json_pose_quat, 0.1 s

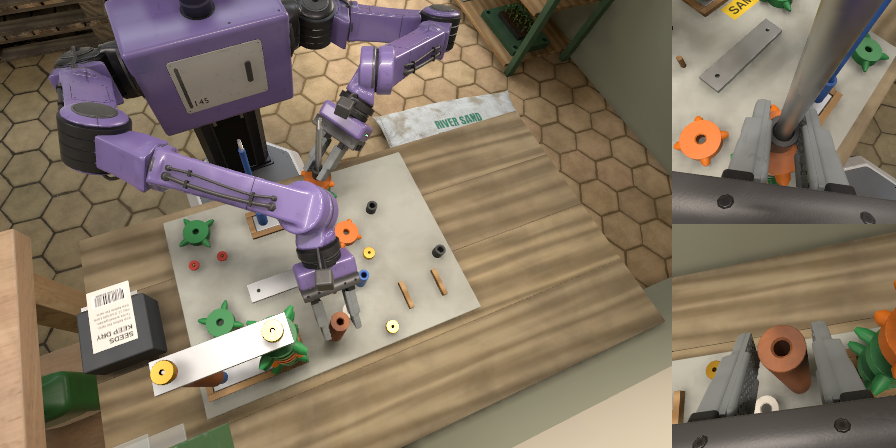R 717 15 150, 76 -5 -64, -6 -100 0, 43. L 436 95 173, 34 -69 -64, -90 -44 0, 23. Base. Camera 785 -66 786, -34 22 -91, 42 91 6
{"right": {"position": [0.717, 0.015, 0.150], "rotation": [0.011, 0.906, -0.030, 0.421], "gripper": 0.043}, "left": {"position": [0.436, 0.095, 0.173], "rotation": [0.223, 0.769, -0.479, 0.359], "gripper": 0.023}, "base": [0.000, 0.000, 0.000]}

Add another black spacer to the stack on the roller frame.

{"left": {"position": [0.436, 0.095, 0.167], "gripper": 0.000}}
